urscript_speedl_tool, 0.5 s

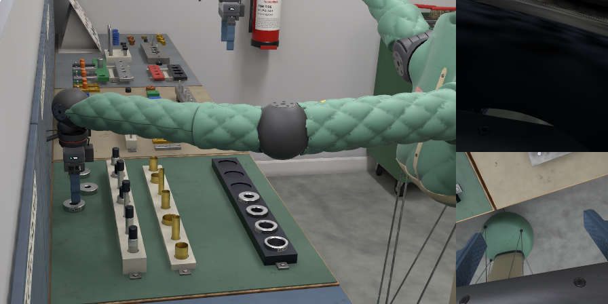R 18 433 2036, 0 100 0, -14 0 99, 110. L -331 690 1491, 1 100 1, -22 0 97, 66. Base. Camera 737, 2 36 93, 100 -5 0

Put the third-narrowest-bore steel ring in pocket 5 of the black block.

speedl(in_tool([-0.001, -0.001, 0.000, 0.00, 0.00, 0.00]), a=5) # right
rq_move(0) # right
speedl(in_tool([0.008, 0.001, 0.017, 0.00, 0.00, 0.00]), a=5) # left
rq_move(102) # left
set_base([0.000, 0.000, 0.000])
